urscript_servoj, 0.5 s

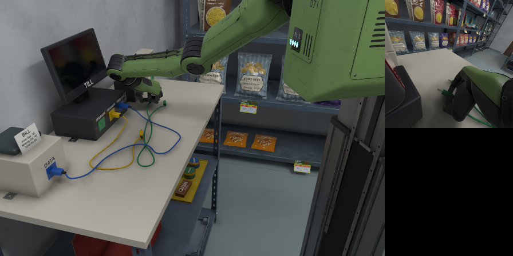R joints 30 42 42 -103 153, 352 -638 12, 2 -36 -93, -100 -5 0, 0, tips 18 36 106, 18 56 108, 7 44 65, -10 41 58. Torso joints 720. Base. Camera 429 509 539, -18 -85 -49, -98 21 0
servoj([0.5165, 0.7256, 0.7317, -1.8028, 2.6662])
rq_move(255)
set_thumb([0.018, 0.036, 0.106])
set_index([0.018, 0.056, 0.108])
set_middle([0.007, 0.044, 0.065])
set_ring([-0.010, 0.041, 0.058])
set_torso([0.720])
set_base([0.000, 0.000, 0.0000])

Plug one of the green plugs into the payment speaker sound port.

servoj([0.2934, 0.8415, 1.0056, -1.9103, 2.8059])
set_thumb([0.023, 0.064, 0.085])
set_index([0.026, 0.029, 0.084])
set_middle([0.007, 0.044, 0.064])
set_ring([-0.010, 0.042, 0.056])
set_base([0.000, 0.000, -0.0004])
